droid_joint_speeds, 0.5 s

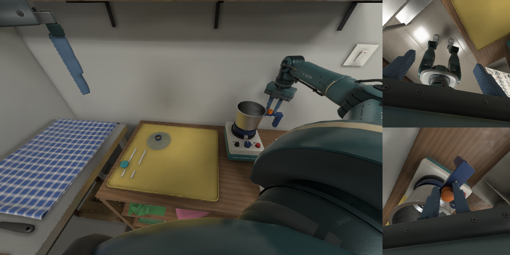R joints 33 86 -31 60 -94 90 -126, 338 -696 1038, 0 0 -100, -99 -14 0, 24. L joints 141 19 -100 92 138 -96 71, 351 33 1336, 0 0 -100, 0 -100 0, 110. Torso joints 492. Base. Head -35 42. Camera 98 -48 1427, 61 -43 -67, -57 -82 0

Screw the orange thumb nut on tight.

[-0.08, 0.07, -0.02, 0.04, 0.12, -0.06, 2.03, 0.84, 0.00, 0.00, 0.00, 0.00, 0.00, 0.00, 0.00, 0.00, 0.000, 0.000, 0.000, 0.000, 0.00, 0.00]
